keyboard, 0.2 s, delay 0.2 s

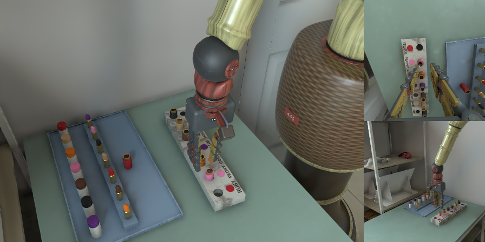R 51 599 541, -3 100 6, -93 -1 -36, 34. Base. Camera 1480, 0 67 74, 100 0 0

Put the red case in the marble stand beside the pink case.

> a46 f2 w12 k1 e1
